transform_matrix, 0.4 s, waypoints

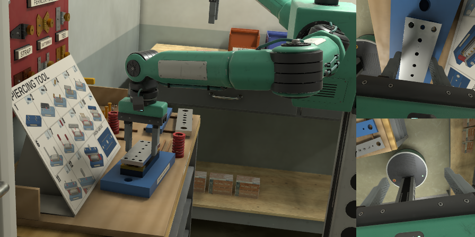R 410 -201 341, 0 0 -100, 0 -100 0, 110. L 502 489 92, 0 0 -100, 100 -9 0, 55. Base. Camera 253 1670 566, 13 -94 -31, -99 -16 6
right matrix: 1.000 0.000 0.002 0.410 0.000 -1.000 0.005 -0.201 0.002 -0.005 -1.000 0.341; gripper: 0.110
left matrix: 0.094 0.996 -0.004 0.502 0.996 -0.094 -0.004 0.489 -0.004 -0.004 -1.000 0.092; gripper: 0.055
base: 0.000 0.000 0.000

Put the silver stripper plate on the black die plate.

right matrix: 1.000 0.000 -0.002 0.409 0.000 -1.000 0.000 -0.202 -0.002 0.000 -1.000 0.341
left matrix: 0.091 0.996 -0.004 0.503 0.996 -0.091 -0.003 0.488 -0.003 -0.004 -1.000 0.084; gripper: 0.045
